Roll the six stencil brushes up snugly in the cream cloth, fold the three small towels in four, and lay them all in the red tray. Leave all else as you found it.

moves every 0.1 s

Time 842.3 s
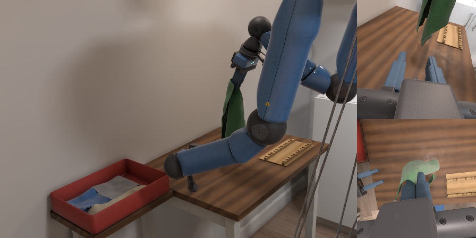C519 R543599606467591524563502578006e622592566 L516647578545523586588500453036e548592491

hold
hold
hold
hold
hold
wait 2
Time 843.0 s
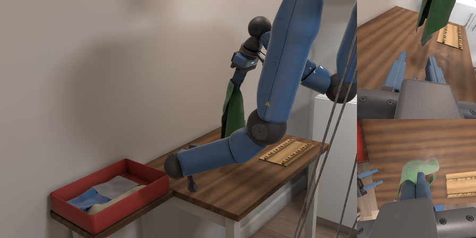C519 R543599606467591524563502578006e622592566 L516647578545523586588500453036e548592491

L503500511500501499497
L507501521501501499500
R500500500 L508501525501501500500
L509501525501502500500
L508500525501502499500
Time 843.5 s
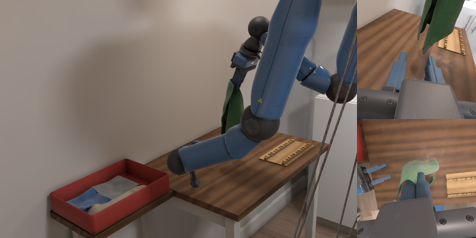C519 R543599606467591524563502578006e622592566 L520648588548521585587500451033e544591497

L508501524501501499493
L509501524501501500500
L508500523501502500500
L504500514
L501500504
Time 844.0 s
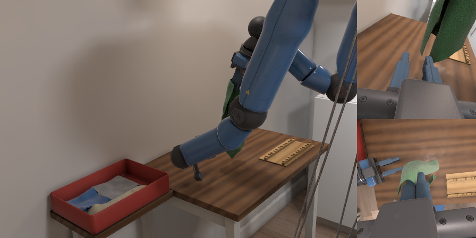C519 R543599606467591524563502578006e622592566 L524648600550519584586500449026e539587506

hold
hold
hold
hold
hold
